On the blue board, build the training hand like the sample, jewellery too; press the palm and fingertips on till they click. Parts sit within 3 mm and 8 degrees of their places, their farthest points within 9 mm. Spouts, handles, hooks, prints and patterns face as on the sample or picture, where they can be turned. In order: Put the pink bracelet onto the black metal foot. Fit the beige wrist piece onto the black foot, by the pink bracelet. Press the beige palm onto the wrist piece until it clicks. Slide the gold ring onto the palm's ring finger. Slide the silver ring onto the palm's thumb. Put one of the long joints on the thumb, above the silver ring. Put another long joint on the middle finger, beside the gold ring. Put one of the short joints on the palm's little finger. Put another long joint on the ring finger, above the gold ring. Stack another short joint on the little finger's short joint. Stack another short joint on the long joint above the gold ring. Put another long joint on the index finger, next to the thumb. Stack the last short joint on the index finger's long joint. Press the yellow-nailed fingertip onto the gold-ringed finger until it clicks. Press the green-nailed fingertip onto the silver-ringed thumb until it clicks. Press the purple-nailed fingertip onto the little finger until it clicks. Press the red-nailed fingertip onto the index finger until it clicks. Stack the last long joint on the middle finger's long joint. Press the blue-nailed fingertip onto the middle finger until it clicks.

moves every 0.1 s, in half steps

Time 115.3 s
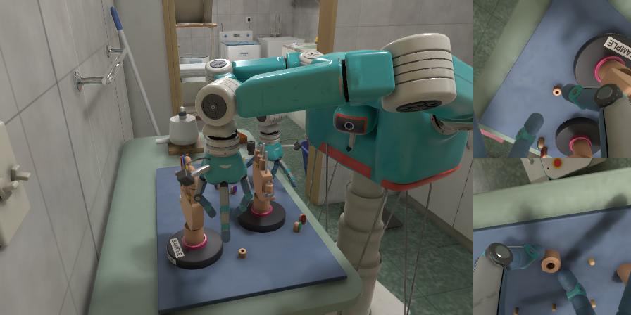C524 R523623486500600500434500424023t500481623i595500609m500517623r405500610e484554545 L494588386500600501400500493030t500522623i596500608m500479623r404500608e565522373

Rt500504500m500496500
Rt500505500m500496500
Rt500505500m500496500
Rt500505500m500496500
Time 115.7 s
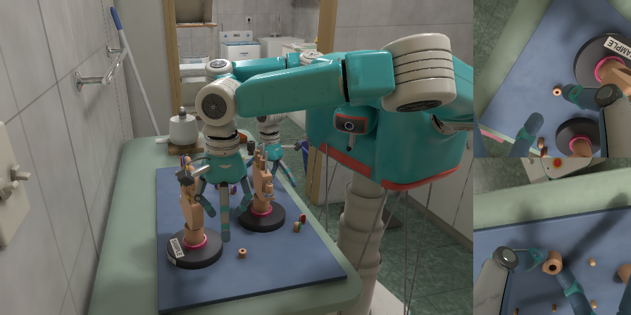C524 R523623486500600500434500425015t500486623i596500608m500514623r405500610e484554545 L494588386500600501400500493030t500522623i596500608m500479623r404500608e565522373

R500494500t500501499m500499499 Lt500502500m500497500
R500486500t500504498i500500501m500493497r499500499
R501472499t500507496i498500502m500488494r502500502
R500454494t500508495i495500504m500487493r505500504
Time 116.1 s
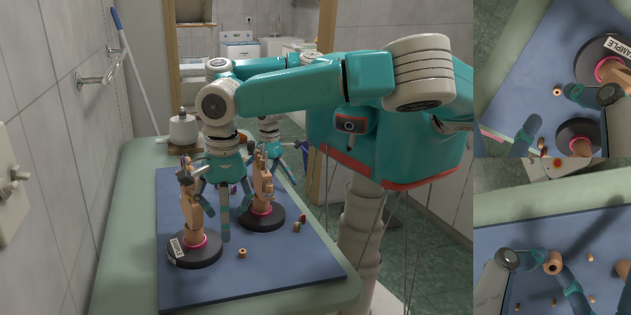C524 R523621486500600500434500425012t500487623i596500609m500513623r406500611e484552545 L494588386500600501400500493034t500524623i596500608m500476623r404500608e565522373

R499436487500502500500t500508495i495500504r506500505
R496422476t500509496i495500504m500488494r506500505e503446480
R494412464500502500500i495500504r505500504
R494412453500504500500i495500504
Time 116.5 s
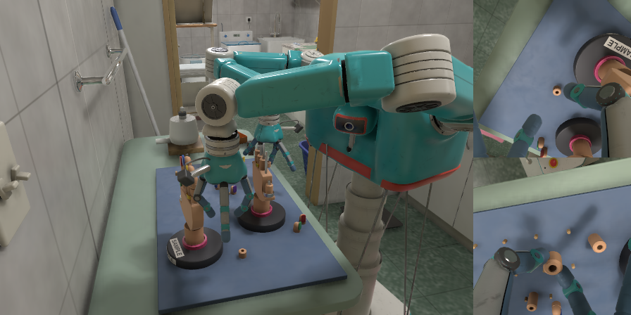C524 R522605480500600500433500425012t500487623i590500614m500512622r412500616e485541542 L494588386500600501400500493035t500524623i596500608m500476623r404500608e565522373

R492414447500504500500i494500504
R490418440500504500500i494500504m500487493r502500501
R489422436500506500500i494500503
R488426432500506500500i494500503
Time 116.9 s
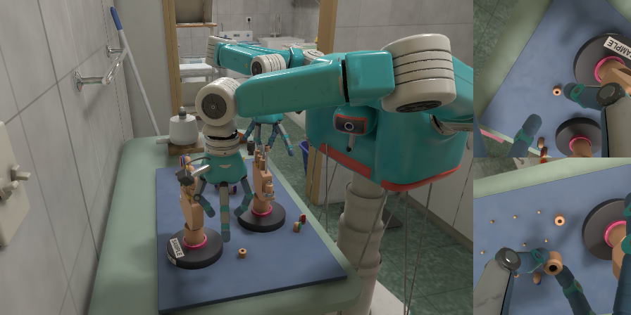C524 R519587467500600500430500428012t500488623i583500618m500513623r417500619e487532532 L494588386500600501400500493035t500524623i596500608m500476623r404500608e565522373

R487428430500504500500i494500503
R487432427500506500500i494500503
R488434426500506500500
R488444429499504501500
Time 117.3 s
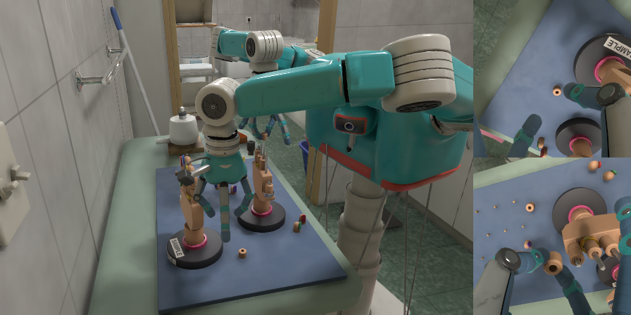C524 R516572451501600501428501431012t500488623i576500621m500512623r419500620e493525519 L494588386500600501400500493035t500524623i596500608m500476623r404500608e565522373

R488458435499504501500
R493482455
R496502476499502501500
R499506493
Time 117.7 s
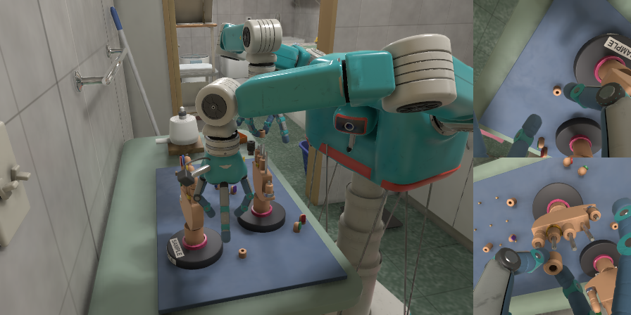C524 R514568441501600500426501433012t500488623i575500622m500512623r419500620e498523511 L494588386500600501400500493035t500524623i596500608m500476623r404500608e565522373

R500502500
hold
hold
R501506501501502499500
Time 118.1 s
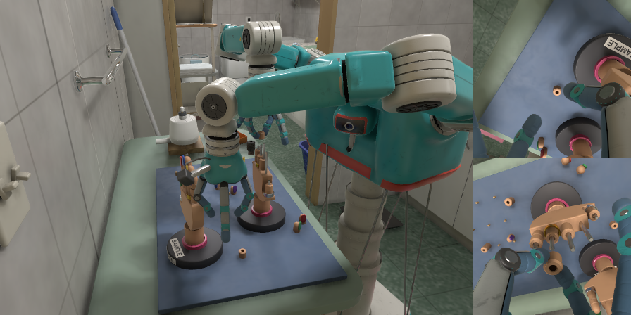C524 R514568441500600500426500433012t500488623i575500622m500512623r419500620e498523511 L494588386500600501400500493035t500524623i596500608m500476623r404500608e565522373

R503514500
R503518500501500499500
R503516503
R503514503
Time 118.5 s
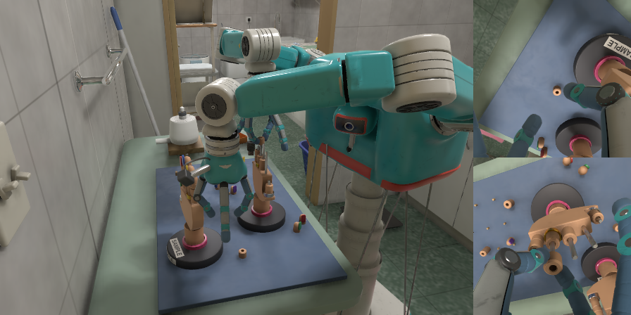C524 R514572441501600501426502433012t500488623i575500622m500512623r419500620e497526510 L494588386500600501400500493035t500524623i596500608m500476623r404500608e565522373

R501516501e499502501
R503520500
R503520500t500507496m500491495r497500498
R501518501t500502499m500497499r499500499
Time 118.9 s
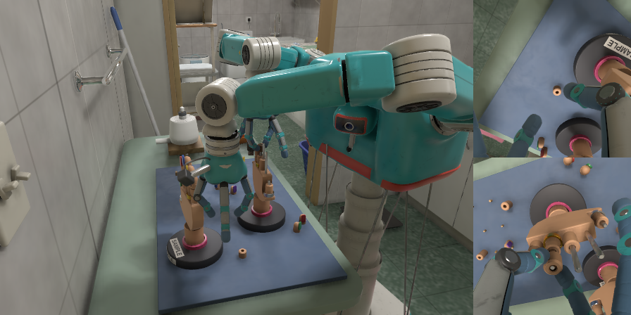C524 R514577441501600501426502433012t500488623i575500622m500513623r419500620e496527510 L494588386500600501400500493035t500524623i596500608m500476623r404500608e565522373

R501512501t500499500m500501500r499500500
R503506500t500498500m500502500
Rt500497500m500503500
Rt500496500m500504500
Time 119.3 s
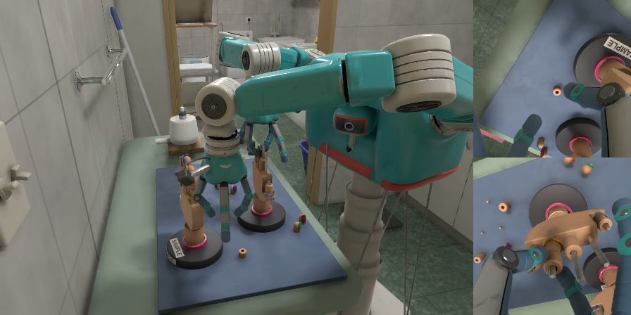C524 R514579441501600501426502433016t500485623i575500622m500515623r419500620e496528510 L494588386500600501400500493035t500524623i596500608m500476623r404500608e565522373

Rt500493500i510500495m500506500r492500495
Ri512500494r489500492
R501496501i514500491m500504500r490500493
R501492501i512500491r493500495
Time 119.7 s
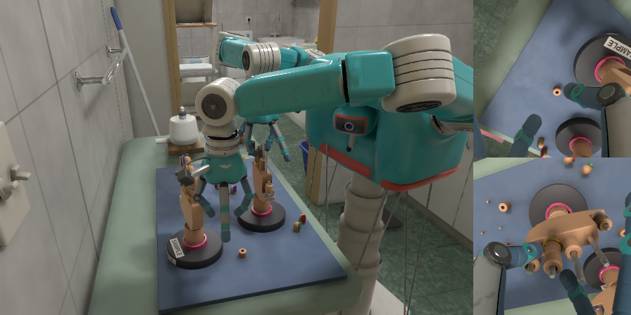C524 R514579441501600501426502433028t500479623i586500616m500520623r412500615e496528510 L494588386500600501400500493035t500524623i596500608m500476623r404500608e565522373

R500478503r494500495
R493466513i506500495r494500495
R476462536i504500497r497500497
R467476558500502500500t500498500m500503500r497500497
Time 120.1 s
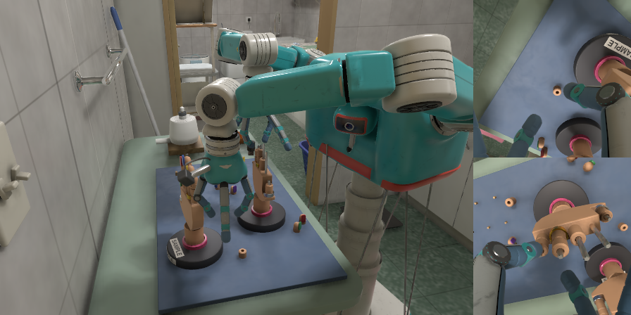C524 R511573444501600501426501433030t500478623i595500609m500521623r406500611e495526514 L494588386500600501400500493035t500524623i596500608m500476623r404500608e565522373

R477514574r498500498
R498552576t500498500
R525574564500500503500
R541582549r499500499e483534532
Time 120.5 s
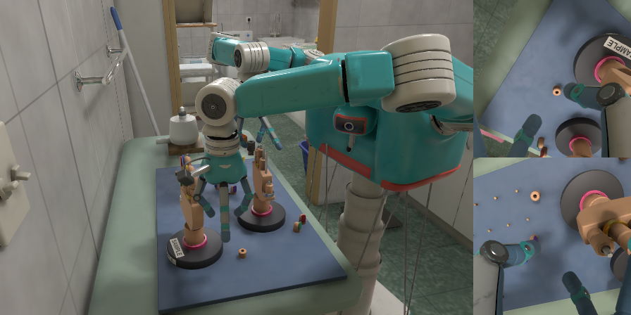C524 R510583460500600500425501434035t500476623i596500608m500524623r404500609e489531528 L494588386500600501400500493035t500524623i596500608m500476623r404500608e565522373

R547588535e490534512
R543590523500502500500e493542498
R534590512
R521580508
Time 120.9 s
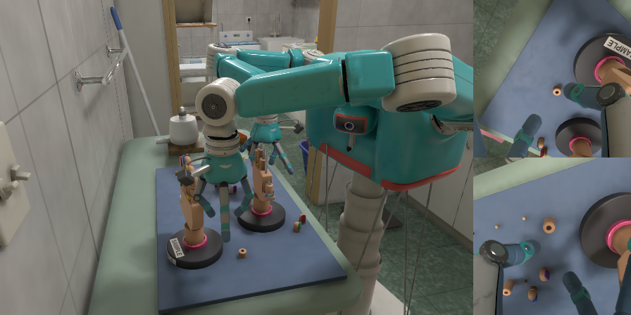C524 R519603465500600501424500434035t500476623i596500608m500524623r404500608e487540529 L494588386500600501400500493035t500524623i596500608m500476623r404500608e565522373

R513556505
R506530503
R503512500
hold
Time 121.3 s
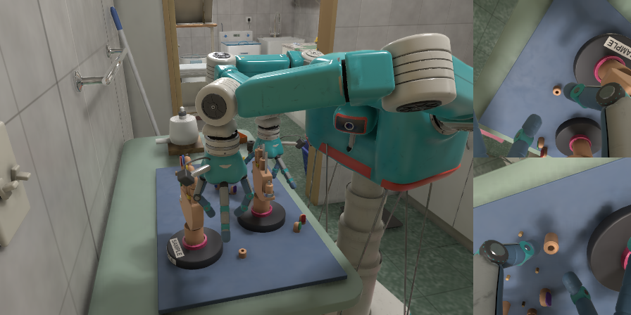C524 R521612466500600500425500434035t500476623i596500608m500524623r404500608e487545528 L494588386500600501400500493035t500524623i596500608m500476623r404500608e565522373

hold
hold
R500504503t500501500m500499500
R500514503t500505498i499500501m500494498r502500502
R500526503t500502500i499500500m500498500r500500501
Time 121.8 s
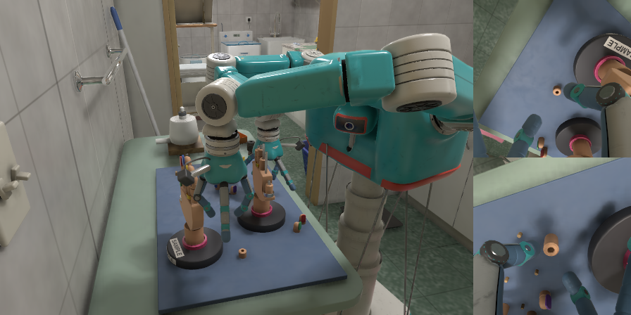C524 R520614466500600500425500434032t500477623i596500609m500523623r404500609e487546528 L494588386500600501400500493035t500524623i596500608m500476623r404500608e565522373

R500532503500498500500t500502499m500497499
R501528501t500501501i501500499m500499501
R501518501t500503501m500497501
R501508501t500503501m500497501r499500499
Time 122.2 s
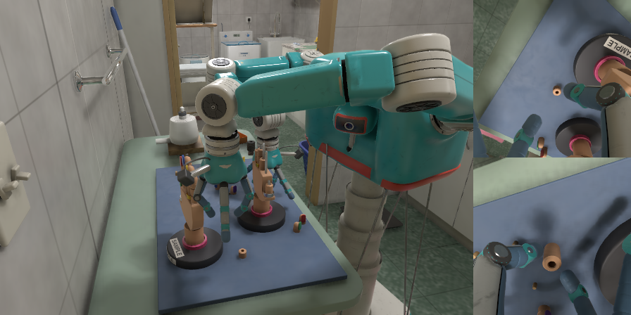C524 R520620466500600501425500434027t500480623i594500611m500520623r405500610e487550528 L494588386500600501400500493035t500524623i596500608m500476623r404500608e565522373

Rt500505500m500495500
Rt500505500m500495500
Rt500505500m500495500
Rt500505500m500495500
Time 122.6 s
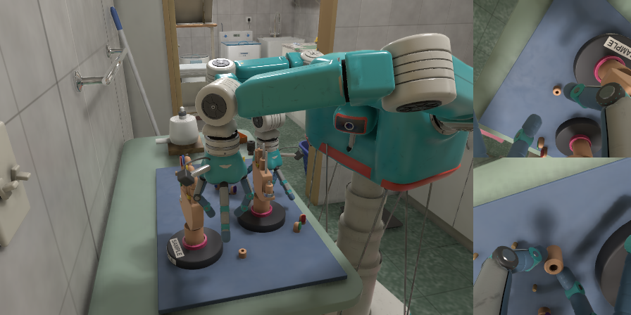C524 R520620466500600501425500434016t500486623i595500610m500515623r406500610e487551528 L494588386500600501400500493035t500524623i596500608m500476623r404500608e565522373

Rt500505500m500494500
Rt500502499i501500499m500496498
R501486501t500505497i499500500m500491495r500500499
R501472499t500509495i497500503m500486492r503500502
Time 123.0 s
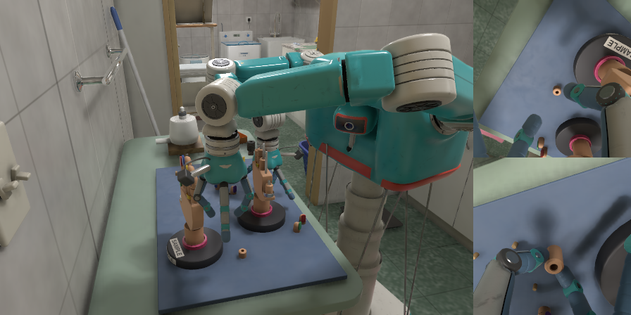C524 R520619466500600500425500434013t500487624i594500610m500513624r406500611e487550528 L494588386500600501400500493035t500524623i596500608m500476623r404500608e565522373

R501450499t500510494i495500504r505500504
R501432499t500510494i495500504m500487493r505500504
R502414496t500510495i495500504r503500502
R500402492i495500503m500486493r502500501
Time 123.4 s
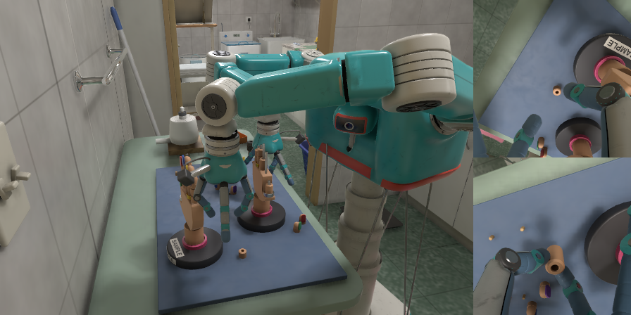C524 R520606465500600500425500434011t500488623i588500615m500513623r413500616e487542528 L494588386500600501400500493035t500524623i596500608m500476623r404500608e565522373

R500396486t500506497m500490495r502500501e510438493
R501396480t500503499i499500500m500495498r502500501e513436490
R499400473t500499501i498500501m500501501r502500501
R498404463t500498503i512500491m500504504r488500491
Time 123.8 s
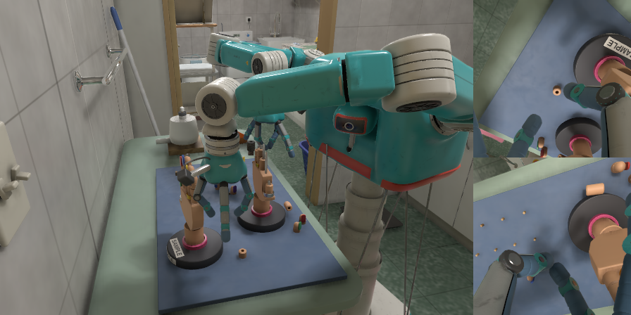C524 R520583461500600500425500434000t500493621i585500617m500506620r416500618e489529526 L494588386500600501400500493035t500524623i596500608m500476623r404500608e565522373

R496412449t500501502m500501503
R495420436t500502501m500499502r490500492
R495436422t500505500m500496500
R493452413499498501500t500503500
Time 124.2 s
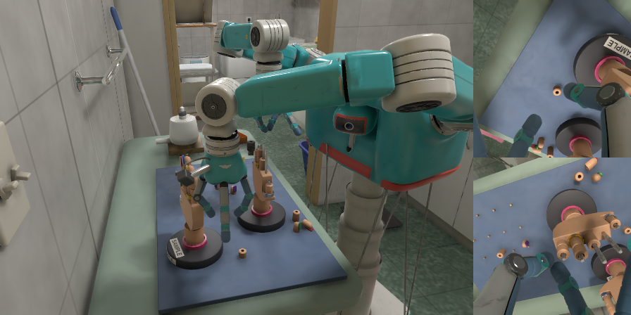C524 R518566447500600501425501434000t500494623i596500609m500507623r405500609e496521515 L494588386500600501400500493035t500524623i596500608m500476623r404500608e565522373

R493470413t500504498i499500500m500494497r501500500
R492486422t500507496i497500502m500488494r505500504
R496504449i495500504m500490494r505500504
R499516476t500503498i495500504m500495497r505500504
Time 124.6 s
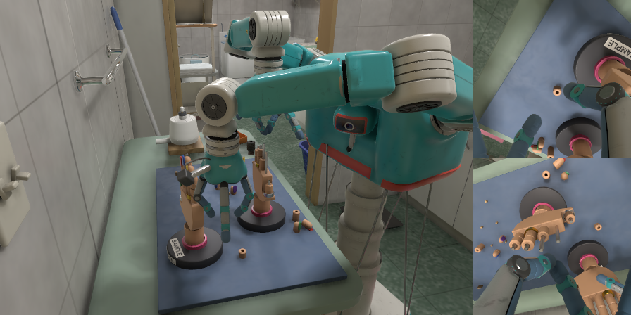C524 R516564431500600501426500433000t500496623i593500611m500505623r408500611e505521501 L494588386500600501400500493035t500524623i596500608m500476623r404500608e565522373

R499512493i495500504r504500503
Ri495500504r504500503
Rt500503498i496500503r504500503
Ri497500502m500496498
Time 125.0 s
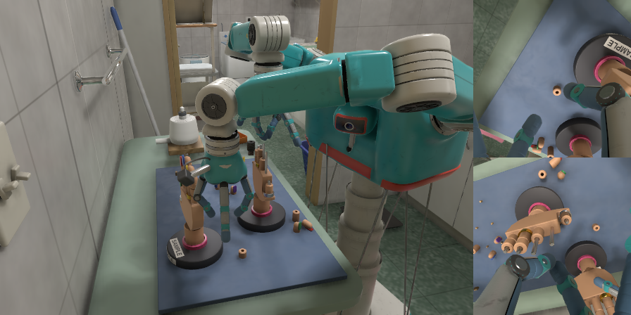C524 R516565430500600500426500433000t500495623i588500615m500505623r412500615e505522500 L494588386500600501400500493035t500524623i596500608m500476623r404500608e565522373

hold
Rt500502499
R504498502
R513502505500502500500t500497500i503500498m500502499r497500498
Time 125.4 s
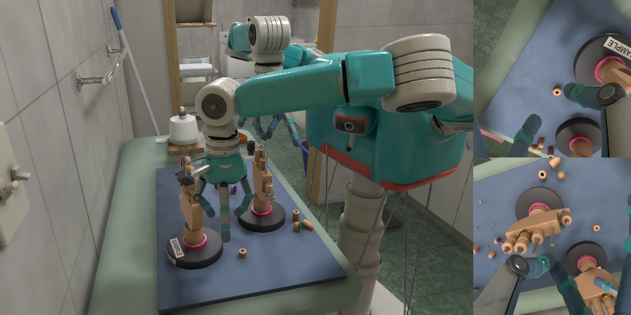C524 R517566430500600500426500433000t500495623i586500616m500505623r414500616e505522500 L494588386500600501400500493035t500524623i596500608m500476623r404500608e565522373

R525506506500504500500t500487501i507500495m500512501r493500495
R546516511500508500500t500481500i509500493m500519500r491500493e499500501
R563528515501512499500t500484500i508500494m500517501r492500494
R566548515500514500500
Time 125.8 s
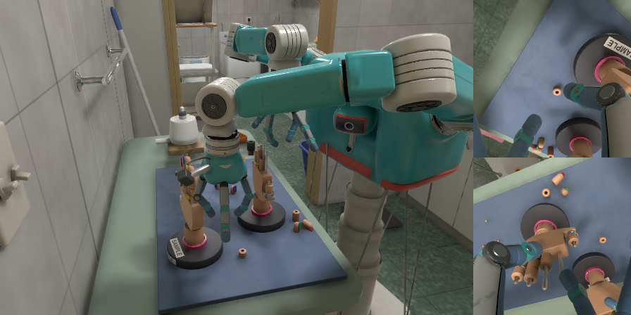C524 R527571432500600500421500439031t500477623i595500609m500521623r405500609e505523501 L494588386500600501400500493035t500524623i596500608m500476623r404500608e565522373

R559568513499512499500
R542580510499508499500t500499500e495534491
R528588507500506500500e496538490
R520594503t500501500e496544490
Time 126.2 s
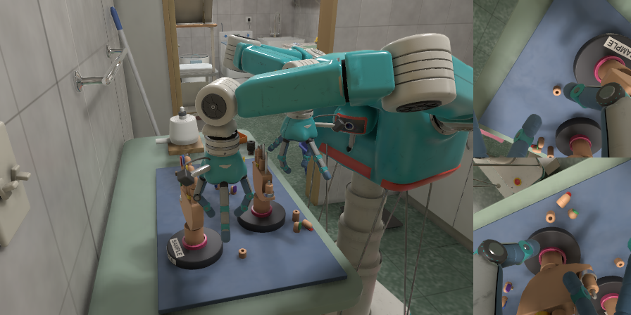C524 R535590434500600500417500443036t500475623i597500608m500525623r403500608e504530499 L494588386500600501400500493035t500524623i596500608m500476623r404500608e565522373

R514594503500502500500
R508588503
R504576502
R501552501
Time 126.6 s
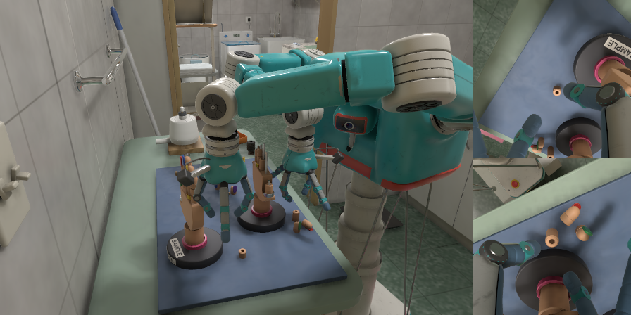C524 R537609434500600500417500444035t500476623i597500608m500525623r403500608e503540497 L494588386500600501400500493035t500524623i596500608m500476623r404500608e565522373

R501530501
R501514501
hold
hold
hold
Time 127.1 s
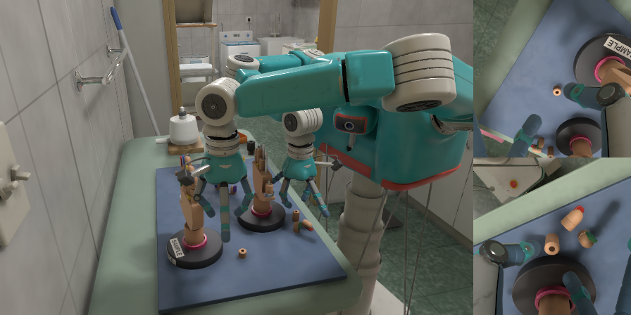C524 R537612434500600500417500444035t500476623i597500608m500525623r403500608e503543496 L494588386500600501400500493035t500524623i596500608m500476623r404500608e565522373

R501504501t500501500m500497499
R500516500t500505498i498500501m500492497r502500501
R500526500t500501500i499500500m500498499r501500500
R500532500t500503499i499500501m500494498r502500501
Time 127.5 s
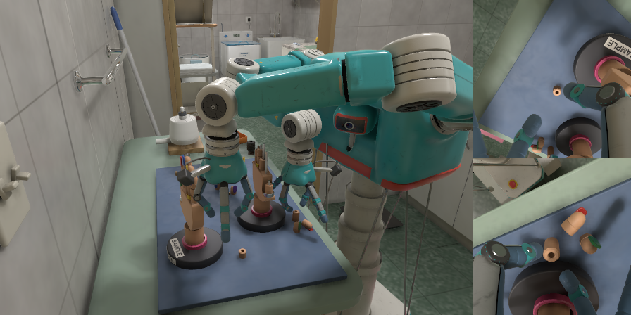C524 R537616434500600500417500444028t500479622i595500609m500520622r405500609e503545496 L494588386500600501400500493035t500524623i596500608m500476623r404500608e565522373

R501528501t500502501i502500499m500498501r498500499
R501520501t500503501
Rt500503501m500499502
Rt500504500m500497501
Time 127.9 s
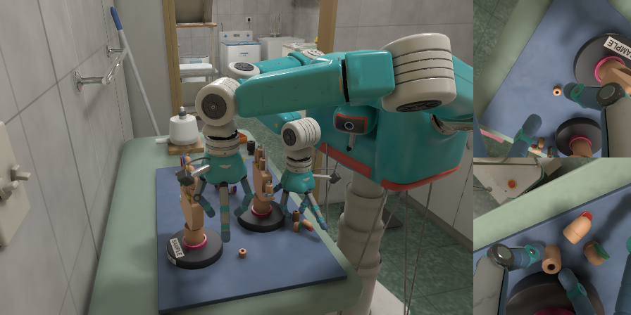C524 R537620434500600500417500444023t500482623i596500609m500518623r403500608e503548496 L494588386500600501400500493035t500524623i596500608m500476623r404500608e565522373

Rt500505500m500496500
Rt500505500m500495500
R501498501t500505500m500495500
Rt500502500m500499500
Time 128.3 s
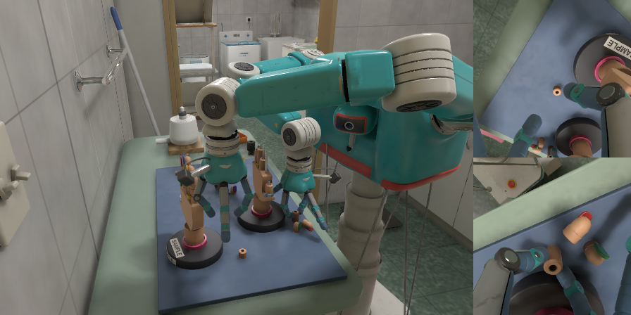C524 R537620434500600500417500444015t500487624i596500609m500515624r403500608e503548496 L494588386500600501400500493035t500524623i596500608m500476623r404500608e565522373

R500496500t500503498m500494497r501500501
R500486500t500507496i498500502m500489494r503500503
R500472500t500509495i495500504m500486492r505500505
R501452501i493500506m500487493r506500505
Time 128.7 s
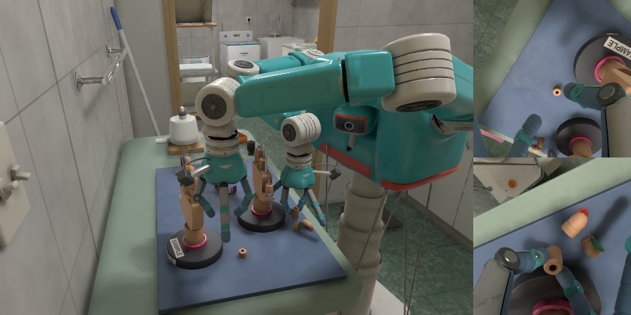C524 R536616434500600500417500444012t500487623i592500612m500513622r407500611e503547496 L494588386500600501400500493035t500524623i596500608m500476623r404500608e565522373

R501432501r506500505e497460506
R500414500i495500504r505500504e497448506
R496402498t500508496i495500503m500490495r505500504e503442506
R493396498t500505498i497500502m500494498
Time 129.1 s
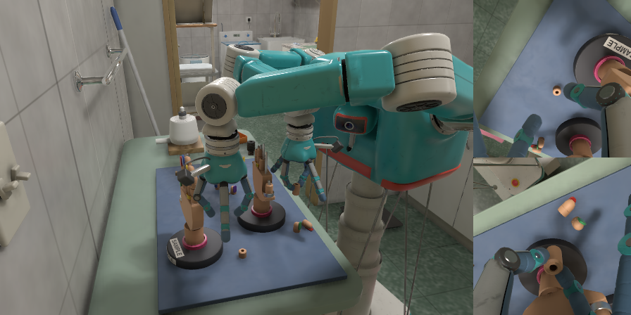C524 R535597434500600500417500444013t500487623i586500617m500513623r413500616e503536498 L494588386500600501400500493035t500524623i596500608m500476623r404500608e565522373

R489396497t500504498i500500499m500495498r501500500
R482398495i499500500r499500499
R476400495m500494497
R463406493i498500501r501500500
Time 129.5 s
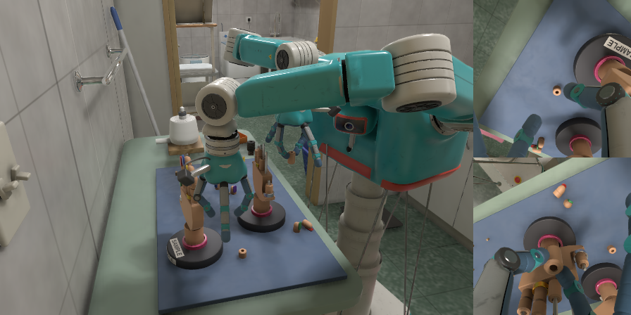C524 R530575433500600500417500444013t500487623i584500617m500514623r413500616e504526500 L494588386500600501400500493035t500524623i596500608m500476623r404500608e565522373

R451416489
R440434485
R440454485
R459486492500500500500
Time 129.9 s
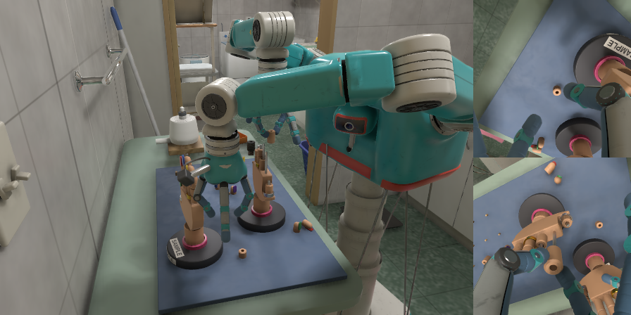C524 R518563430501600500417501444013t500487623i584500617m500514623r415500617e505521501 L494588386500600501400500493035t500524623i596500608m500476623r404500608e565522373

R483510497
R496512498
hold
hold
hold
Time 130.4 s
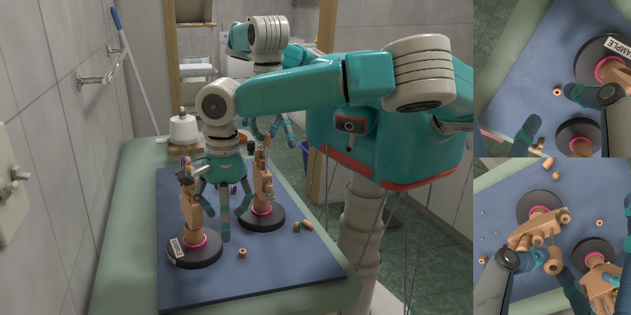C524 R516565430501600500417501444013t500487623i584500617m500514623r415500617e505522500 L494588386500600501400500493035t500524623i596500608m500476623r404500608e565522373

R503508503
R503516506499500499500e491504508
R501518504
R503516503
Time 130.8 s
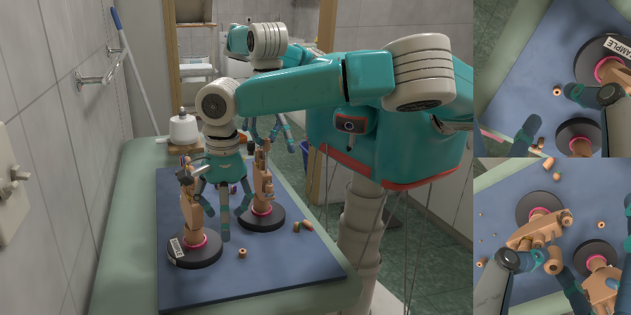C524 R516569430501600500417501444013t500487623i584500617m500514623r415500617e504523501 L494588386500600501400500493035t500524623i596500608m500476623r404500608e565522373

R503520500
R501522501
R501532501
R501540501
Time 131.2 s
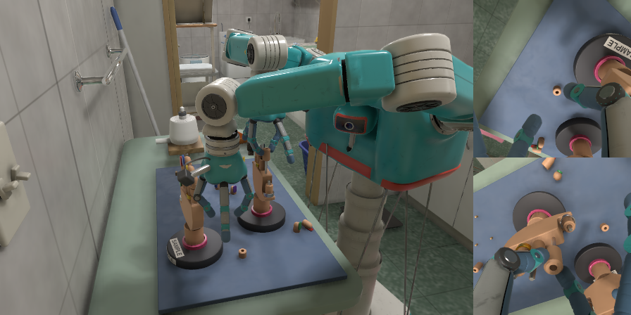C524 R516576430501600500417501444013t500487623i584500617m500514623r415500617e503526501 L494588386500600501400500493035t500524623i596500608m500476623r404500608e565522373

R503538500
R503532500t500503499i501500500m500495498
R501524501t500501500i501500500m500498500
R501516501t500499500i499500500m500501500
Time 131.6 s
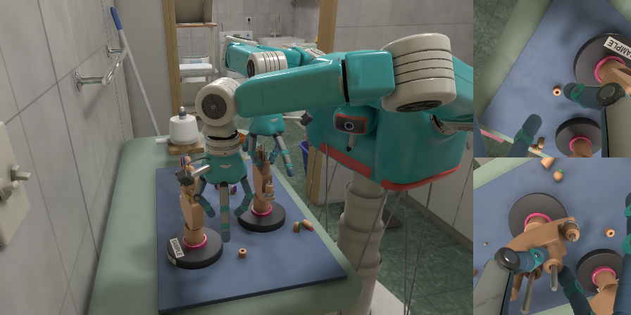C524 R516583430501600500417501444015t500486623i585500617m500515624r415500617e501530501 L494588386500600501400500493035t500524623i596500608m500476623r404500608e565522373

Rt500498500i499500500m500502500
Rt500497499m500503499
Rt500496500m500505500
Rt500494500i506500496m500506500r494500496
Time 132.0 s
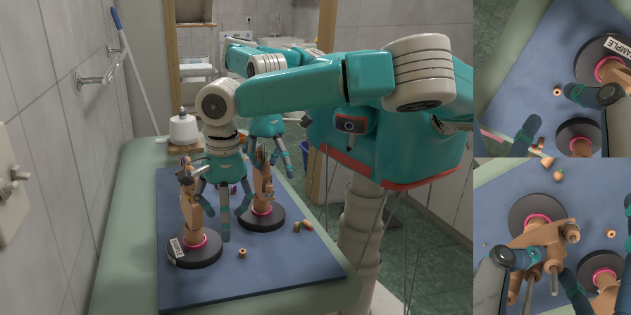C524 R516584430501600500417501444022t500483623i584500617m500518623r415500617e501531501 L494588386500600501400500493035t500524623i596500608m500476623r404500608e565522373

Ri509500494r492500495
Ri510500493r492500495
R501490501i507500495r494500495 L504498504
R501476501t500499500i505500496 L510502513
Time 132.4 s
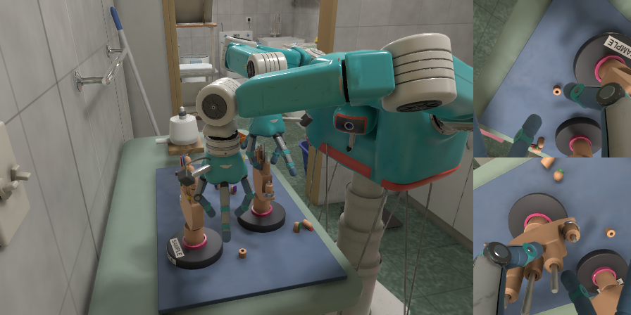C524 R516582430501600500417501444029t500479623i594500610m500522623r407500611e501531501 L495589387500600501400500493035t500524623i596500608m500476623r404500608e565522373

R501452501r497500497 L519508529
R501426504500502500500r498500498e511458503 L528516548499500499500
R499414523500506500500r498500498 L532534552
R496418551500514500500 L530558546
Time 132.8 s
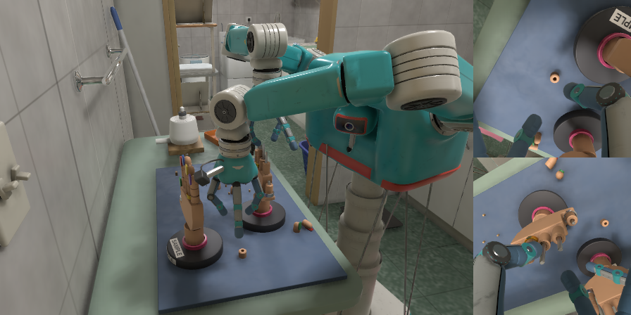C524 R516567434501600499415501447030t500478623i596500609m500522623r408500612e502523503 L501595396500600500400500493035t500524623i596500608m500476623r404500608e566521373

R489446576501520501500r498500498 L520574533
R484484594501526501500r498500498 L511576520
R484516603501528499500r498500498 L505562509
R486534601501526499500e460508598 L504540504
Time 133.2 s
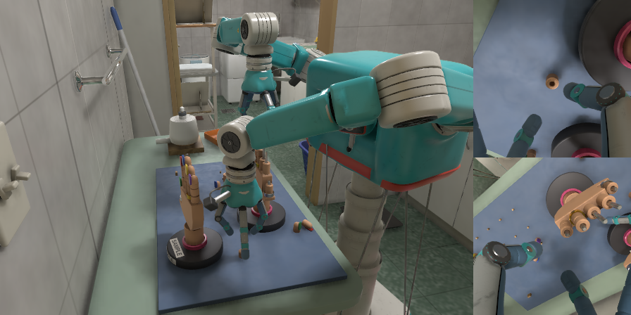C524 R513565454501600500407501464030t500478623i596500609m500522623r410500614e494520521 L503610400501600500400501493035t500524623i596500608m500476623r404500608e563528373

R487546597501526501500r496500497 L503520500
R487552594501526501500
R486554593500524500500 L501498501
R487556592501524499500r497500497
